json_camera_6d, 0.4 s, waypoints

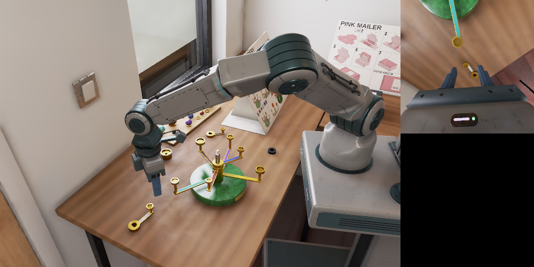R -128 142 911, 4 81 58, 39 53 -76, 50. Base. Camera 758, -3 -81 -58
{"arm": {"position": [-0.128, 0.142, 0.911], "rotation": [0.922, -0.252, 0.294, 0.386, 0.529, -0.756], "gripper": 0.050}, "base": [0.000, 0.000, 0.000]}

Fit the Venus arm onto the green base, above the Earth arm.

{"arm": {"position": [-0.188, 0.199, 0.890], "rotation": [0.923, -0.243, 0.297, 0.383, 0.528, -0.758], "gripper": 0.050}, "base": [0.000, 0.000, 0.000]}
